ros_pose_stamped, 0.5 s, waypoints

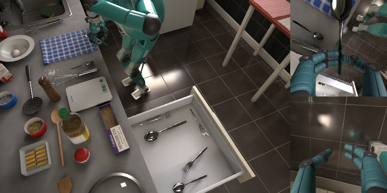R -102 -346 328, -19 -12 -97, 1 99 -13, 30, tips 0 -24 146, 12 22 147, -12 22 147. L 354 278 1035, 0 1 -100, -96 -28 -1, 3, tips 0 12 129, 12 -8 131, -12 -8 131. Base. Camera 615 1149 1832, -29 -46 -84, -84 54 0
right_pose: {position: {x: -0.1018, y: -0.3457, z: 0.3280}, orientation: {x: -0.009, y: -0.994, z: 0.063, w: 0.094}}
right_gripper: {position: 0.0296}
right_thumb: {thumb_x: 0.0000, thumb_y: -0.0242, thumb_z: 0.1456}
right_index: {index_x: 0.0115, index_y: 0.0225, index_z: 0.1468}
right_middle: {middle_x: -0.0115, middle_y: 0.0225, middle_z: 0.1468}
left_pose: {position: {x: 0.3543, y: 0.2784, z: 1.0347}, orientation: {x: -0.800, y: 0.600, z: 0.002, w: 0.005}}
left_gripper: {position: 0.0026}
left_thumb: {thumb_x: 0.0000, thumb_y: 0.0121, thumb_z: 0.1295}
left_index: {index_x: 0.0115, index_y: -0.0077, index_z: 0.1305}
left_middle: {middle_x: -0.0115, middle_y: -0.0076, middle_z: 0.1306}
base: {forward: 0.0000, left: 0.0000, turn_left: 0.000}

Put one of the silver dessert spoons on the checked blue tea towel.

right_pose: {position: {x: -0.1018, y: -0.3458, z: 0.3280}, orientation: {x: -0.009, y: -0.994, z: 0.063, w: 0.094}}
right_gripper: {position: 0.0300}
right_thumb: {thumb_x: 0.0000, thumb_y: -0.0246, thumb_z: 0.1460}
right_index: {index_x: 0.0115, index_y: 0.0228, index_z: 0.1469}
right_middle: {middle_x: -0.0115, middle_y: 0.0228, middle_z: 0.1469}
left_pose: {position: {x: 0.4538, y: 0.1165, z: 1.0262}, orientation: {x: -0.710, y: 0.704, z: -0.025, w: -0.024}}
left_gripper: {position: 0.0000}
left_thumb: {thumb_x: 0.0000, thumb_y: 0.0084, thumb_z: 0.1274}
left_index: {index_x: 0.0115, index_y: -0.0053, index_z: 0.1292}
left_middle: {middle_x: -0.0115, middle_y: -0.0060, middle_z: 0.1295}
base: {forward: -0.0001, left: -0.0001, turn_left: 0.000}
